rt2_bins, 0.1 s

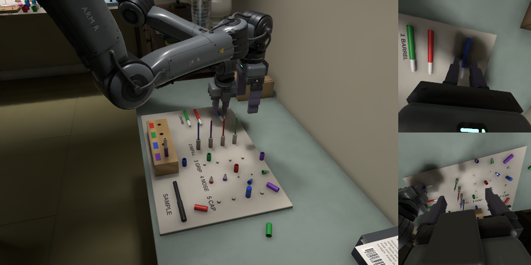R 462 -38 983, 0 0 -100, 0 -100 0, 94. L 444 168 827, -1 20 -98, 100 4 0, 27. Base. Camera 176 -724 1409, 17 78 -60, 98 -20 0

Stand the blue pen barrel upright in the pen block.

0 128 128 128 128 128 128 0 128 129 126 128 128 128 182 128 128 128
